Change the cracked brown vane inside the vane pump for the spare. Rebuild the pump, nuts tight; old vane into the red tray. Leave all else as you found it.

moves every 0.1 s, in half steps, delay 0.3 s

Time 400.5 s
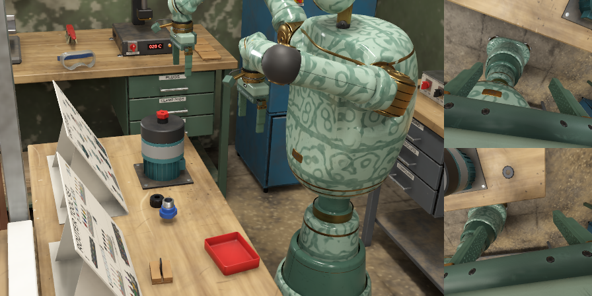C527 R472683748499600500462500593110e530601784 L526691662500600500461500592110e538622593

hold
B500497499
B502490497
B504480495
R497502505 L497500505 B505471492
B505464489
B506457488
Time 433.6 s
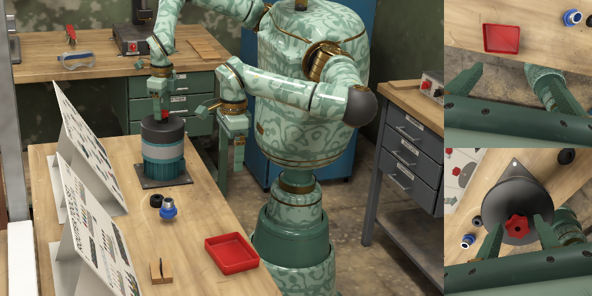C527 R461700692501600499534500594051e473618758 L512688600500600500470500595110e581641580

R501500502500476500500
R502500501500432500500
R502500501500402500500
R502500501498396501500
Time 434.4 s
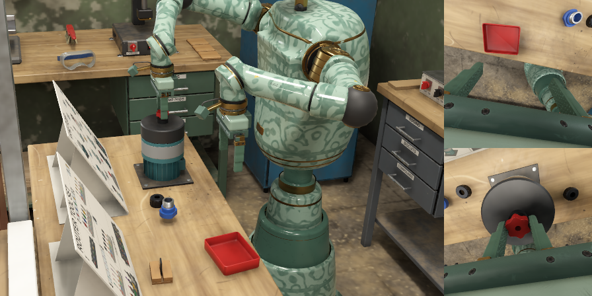C527 R461700692500600500461500592037e470625761 L512688600500600500470500595110e581641580

R502500501498392499500
R503500503499394498500
R503500503499394498500
R503500503499394498500
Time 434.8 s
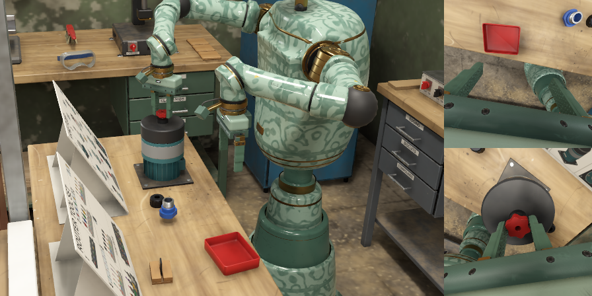C527 R461700692500600500406500535037e467633763 L512688600500600500470500595110e581641580

R502500501499394498500
R502500501499392498500
R502500501499394498500
R502500501499394498500
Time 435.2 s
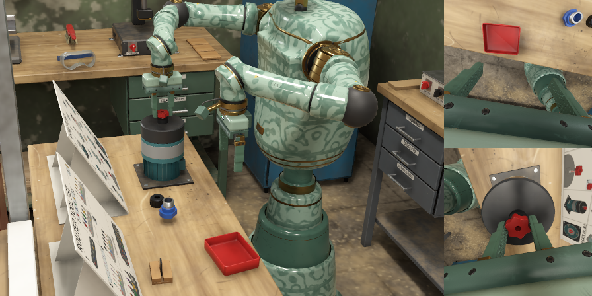C527 R461700692500600500410500456037e466641764 L512688600500600500470500595110e581641580

R501500502499394498500
R501500502499394498500
R502500501500396500500
R502500501500396500500
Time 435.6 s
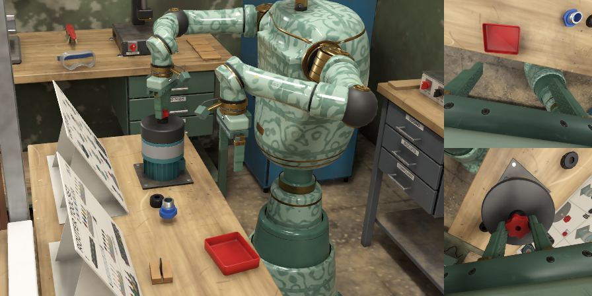C527 R461700692500600500471500404037e466648764 L512688600500600500470500595110e581641580

R501500502500394500500
R501500502498394501500
R502498501498418501500
R502494499500462500500
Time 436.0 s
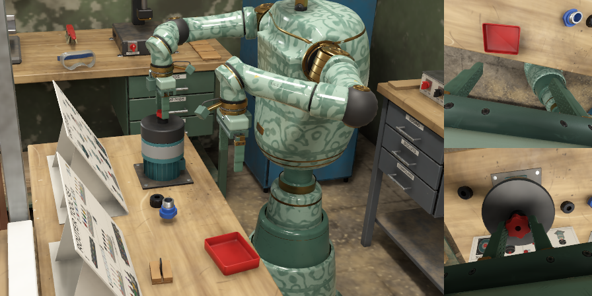C527 R461700692501600500549500413037e467655763 L512688600500600500470500595110e581641580

R501492502
R501490502500500500500
hold
hold
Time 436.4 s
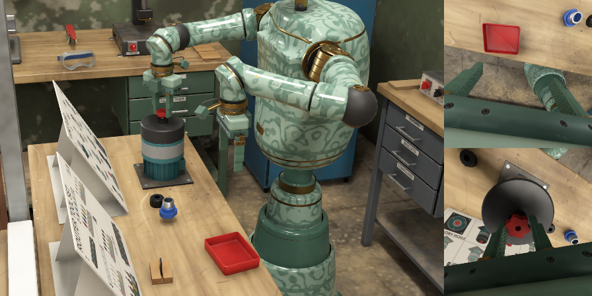C527 R461700692501600500584499445037e467660762 L512688600500600500470500595110e581641580

R500498500
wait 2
R502488501
R501480504500506500500
R498482521500528500500
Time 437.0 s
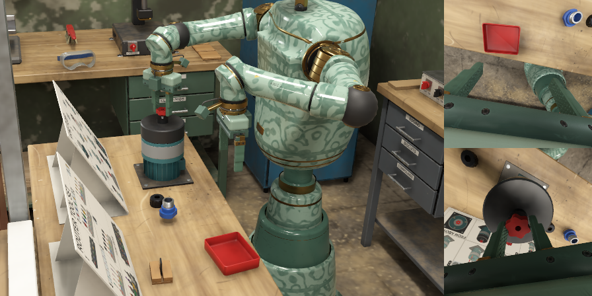C527 R461699692501600500584499445037e467659762 L512688600500600500470500595110e581641580

R496490543500554500500
R494500564500576500500
R493510580502592499500e498484578
R492516584502600499500
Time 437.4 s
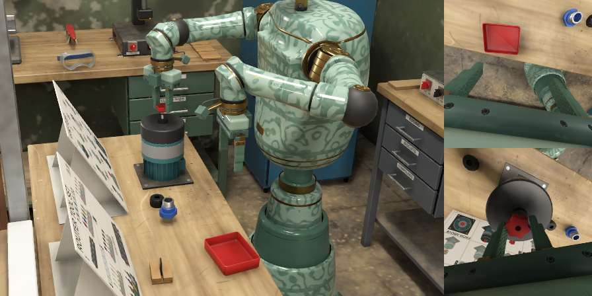C527 R461696694501600500578500437037e467656765 L512688600500600500470500595110e581641580

R493522581501602498500
R493528581501604498500
R493532580502602499500
R492536578502602499500
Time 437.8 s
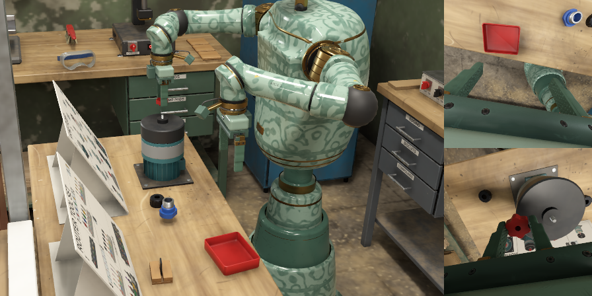C527 R459697710500600500522500403037e466652781 L512688600500600500470500595110e581641580

R493540575500602500500
R494544571500602500500
R495550566502602499500
R494556562502602499500
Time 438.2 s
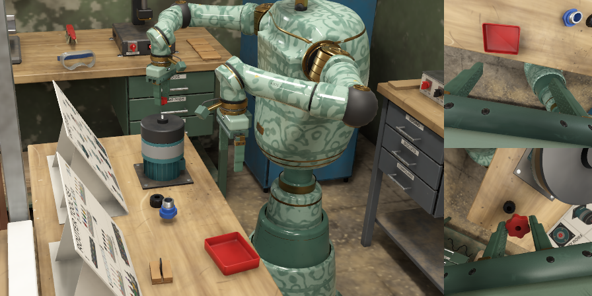C527 R457705727501600500446500416037e470650798 L512688600500600500470500595110e581641580

R495560558500602500500
R497564551500600500500
R497570545502600499500
R496574537500602500500
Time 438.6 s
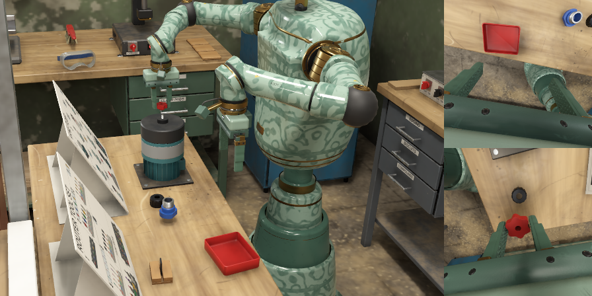C527 R456716742501600500402501479037e475652811 L512688600500600500470500595110e581641580

R499578530501602502500
R500576521501598502500
R500572513500590500500
R500556506500564500500
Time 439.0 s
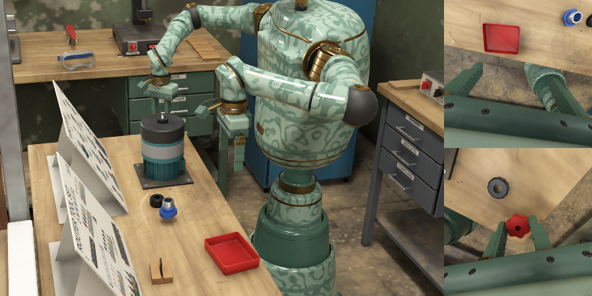C527 R455732752501600500416501554037e479657817 L512688600500600500470500595110e581641580

R501536502501536502500
R502520499499516502500
R502510499
hold
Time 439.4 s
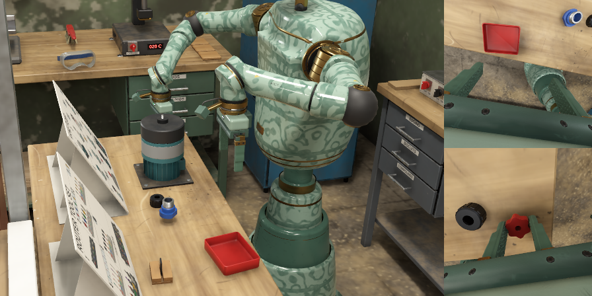C527 R454747756501600500465500594037e480664816 L512688600500600500470500595110e581641580

hold
R500502500
hold
R500502500500500500515
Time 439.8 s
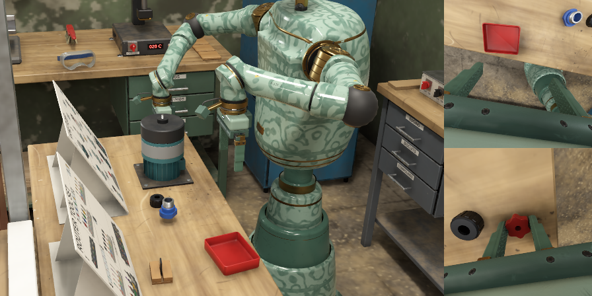C527 R454750756500600500472500596037e481665816 L512688600500600500470500595110e581641580

hold
hold
hold
R500496500
R500486500
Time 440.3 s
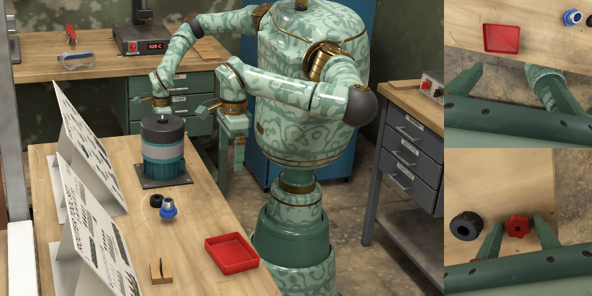C527 R454751756500600500472500596052e481665816 L512688600500600500470500595110e581641580

R500472500
R501448498
R501426496
R502412487
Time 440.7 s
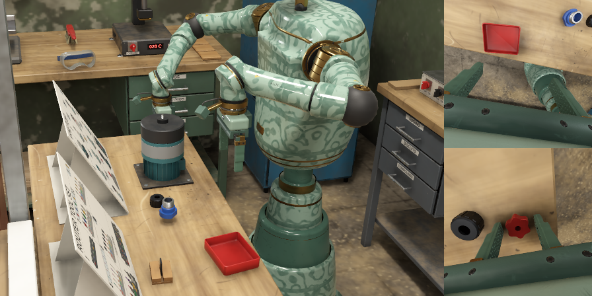C527 R454749756500600500472500596052e481665816 L512688600500600500470500595110e581641580

R503408476501500498497
R502408466
R503412455
R506418444
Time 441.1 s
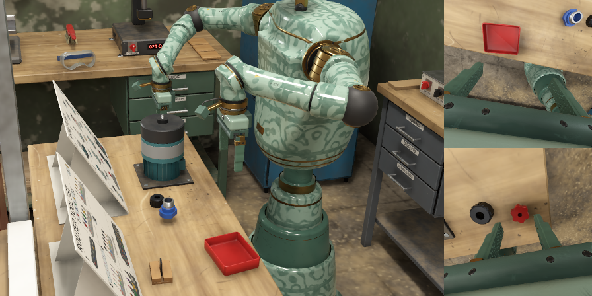C527 R454735754499600499472500596052e480658818 L512688600500600500470500595110e581641580

R508424435
R508432429
R508440422
R509446418
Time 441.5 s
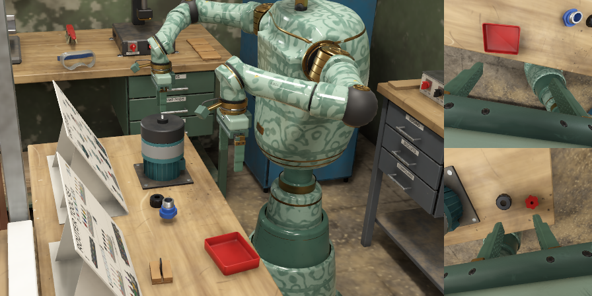C527 R455715745500600500472500596049e476649813 L512688600500600500470500595110e581641580

R509454414
R508462410
R510470407
R511478405
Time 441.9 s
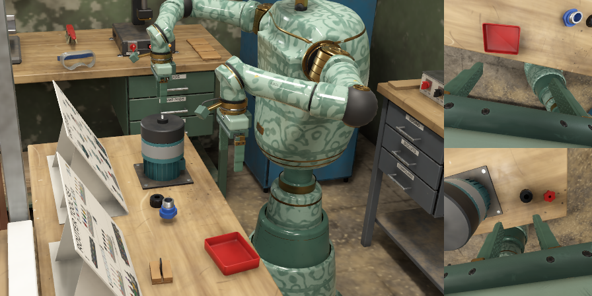C527 R457701727501600500472500596049e470640798 L512688600500600500470500595110e581641580

R510488407
R509502420
R508514435
R505522461
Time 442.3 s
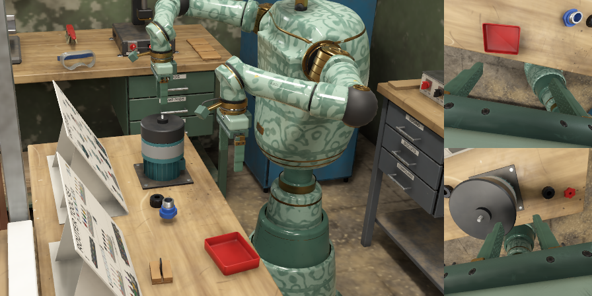C527 R459695707501600500472500596049e466635778 L512688600500600500470500595110e581641580

R502522485
R499514498
hold
hold
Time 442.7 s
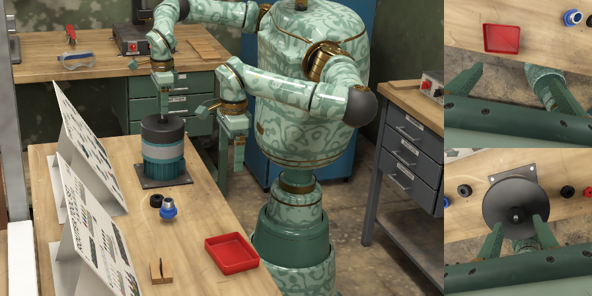C527 R461697692501600500472500596049e467636764 L512688600500600500470500595110e581641580

hold
R501504502
R501512502
R501520502
R500526500
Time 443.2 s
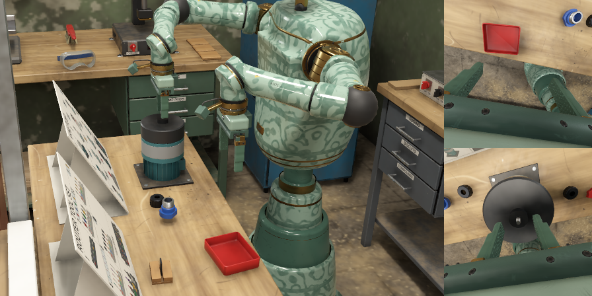C527 R461699692501600500472501596049e467637764 L512688600500600500470500595110e581641580

R501522502
R501512502499500502500
hold
R500502500
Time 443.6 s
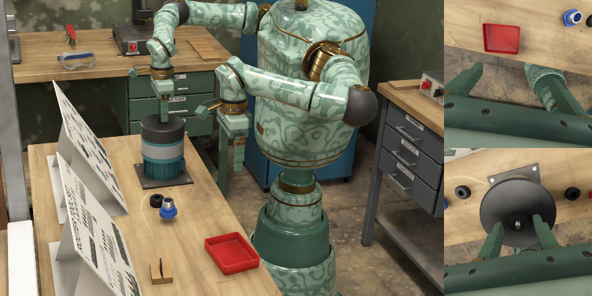C527 R461703692501600500472501596049e466640764 L512688600500600500470500595110e581641580

R500500500
R500500500500500500460
R501498502500500500460
R501498502500500500467
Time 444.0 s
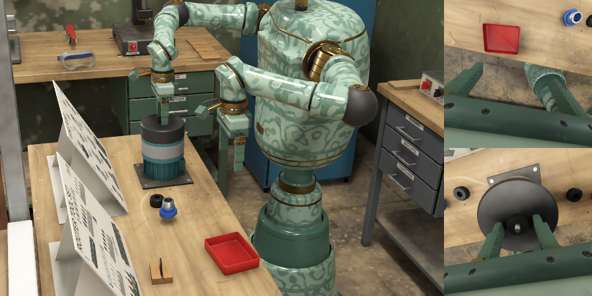C527 R461705692500600499472501596049e466641764 L512688600500600500470500595110e581641580

hold
R502496499
R502490499
R500480500
R500466500
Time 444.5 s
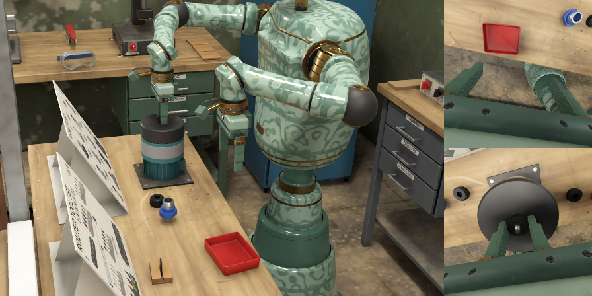C527 R461705692500600499472501596033e466641764 L512688600500600500470500595110e581641580

R500454500
R501446502
R501444502
R502452499
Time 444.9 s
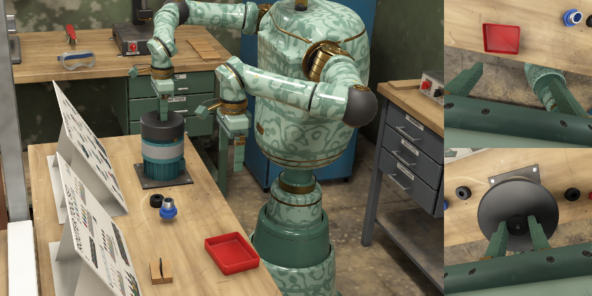C527 R461701692500600499472501596033e467638764 L512688600500600500470500595110e581641580

R502462499
R500476500
R500486500
hold
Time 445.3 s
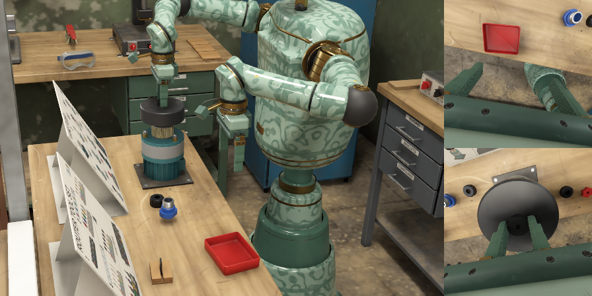C527 R461689692500600499472501596033e468631764 L512688600500600500470500595110e581641580

hold
hold
R502486499500502500500
R505470496500506500500
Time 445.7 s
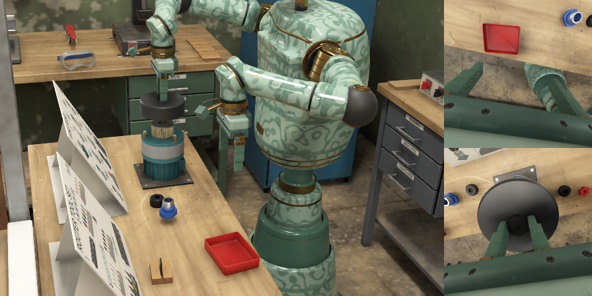C527 R461686692500600499472501596033e468629764 L512688600500600500470500595110e581641580

R516458483500512500500
R528456467500516500500
R539472449500520500500
R548496437500522500500
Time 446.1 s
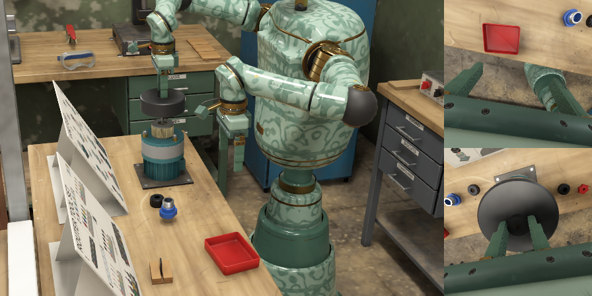C527 R462682691500600499475501597033e469627764 L512688600500600500470500595110e581641580

R554524431500524500500e517506432
R554546431498524501500
R549566439498524501500
R541578448498526501500
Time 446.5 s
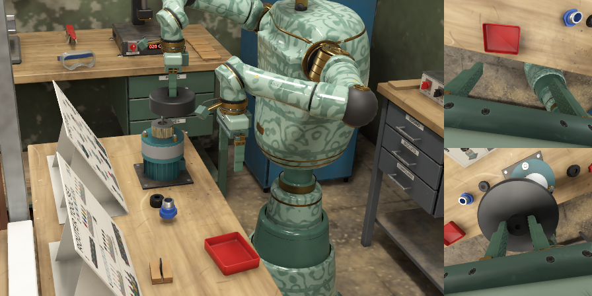C527 R471678679500600500491500600033e473620753 L512688600500600500470500595110e581641580

R535586456498526501500
R531592464498524501500
R525598472498524501500
R518602478500526500500
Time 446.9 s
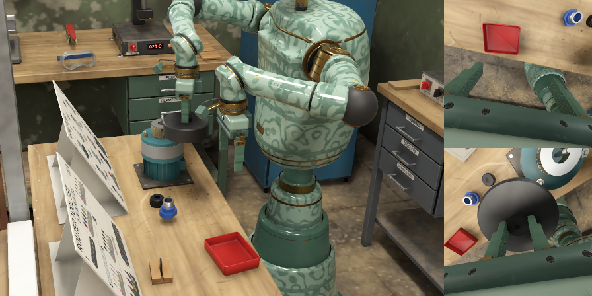C527 R481694666500600500511500599033e477626739 L512688600500600500470500595110e581641580

R514602485500526500500
R511602488498526501500
R506596494498524501500
R506586498498520501500
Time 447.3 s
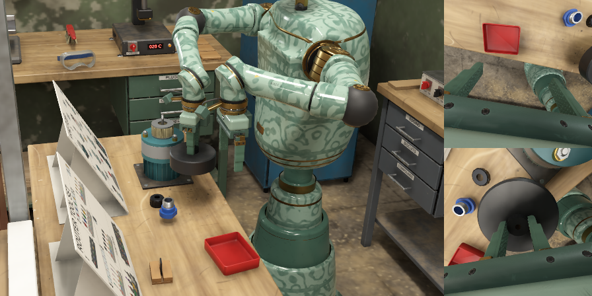C527 R486716660500600500530500595033e480638729 L512688600500600500470500595110e581641580

R502562499498514501500
R501540502
R501524502500502500500
R501512502
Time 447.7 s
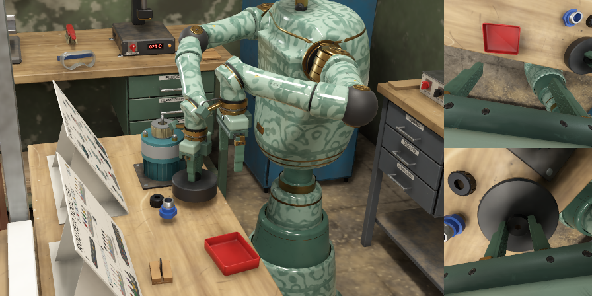C527 R487736658500600500545500589033e483651725 L512688600500600500470500595110e581641580

R501504502
hold
hold
hold
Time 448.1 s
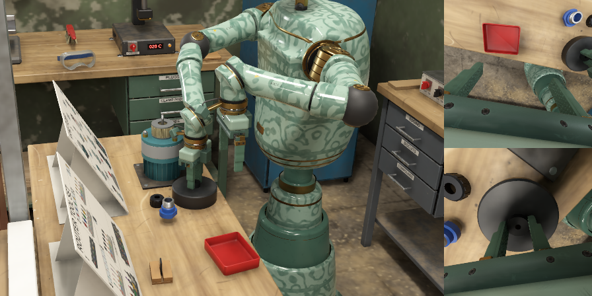C527 R487740658500600499547501588033e484655724 L512688600500600500470500595110e581641580

R501500502500500500515
hold
R500500500
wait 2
R501488502
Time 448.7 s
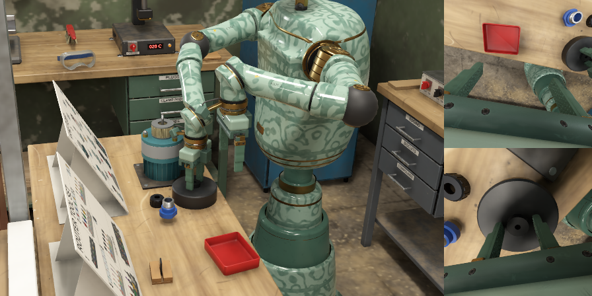C527 R487740658500600499547501588048e484655724 L512688600500600500470500595110e581641580

R501472502
R496446507500496500500
R488422516500492500500
R477414528500490500500
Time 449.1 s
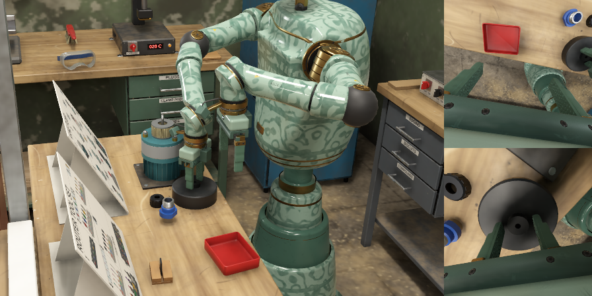C527 R487739658500600499547501588048e484655724 L512688600500600500470500595110e581641580

R468414541500488500533
R463416551502488499500
R459422556502488499500
R453428560502488499500
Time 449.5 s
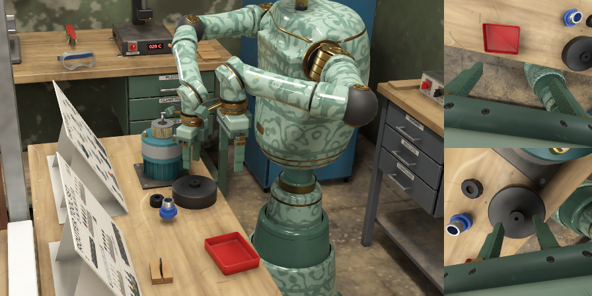C527 R484722663499600499542501591048e479644729 L512688600500600500470500595110e581641580

R451432565502488499500
R448438570502488499500
R448450570502488499500
R454466562502490499500
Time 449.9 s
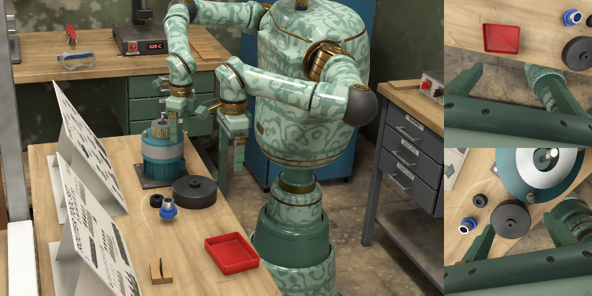C527 R474705675499600499533501594081e473633743 L512688600500600500470500595110e581641580

R463484551502492499500
R476512532500494500500
R488532516
R495536506
